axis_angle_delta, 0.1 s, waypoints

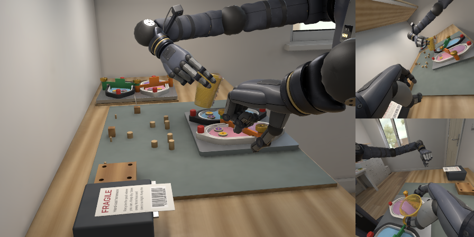R 526 17 163, -74 8 -67, 5 100 6, 54, tips 15 12 125, 23 81 126, 6 80 125, -10 43 56, -22 41 51. L 523 368 146, 19 -36 -91, -42 81 -41, 17, tips 15 -24 124, 15 -69 125, 6 -43 74, -10 -40 66, -21 -39 60. Base. Camera 683 869 360, -8 -94 -33, -99 10 -3

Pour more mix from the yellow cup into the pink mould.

right position: 1.8 -2.1 0.1; rotation: 0.09 0.20 -0.98 7.9; gripper: 4.0; thumb: 0.0 1.1 -0.1; index: 0.0 -0.5 0.0; middle: 0.1 -0.6 -0.1; ring: 0.0 0.0 0.0; little: 0.0 0.0 0.0
left position: 0.0 -0.1 0.0; rotation: 0.88 -0.47 0.03 0.2; gripper: 1.6; thumb: 0.0 0.1 0.0; index: 0.0 0.0 0.0; middle: 0.0 0.0 0.0; ring: 0.0 0.1 -0.1; little: 0.0 0.0 -0.1
base: 0.0 0.0 0.0
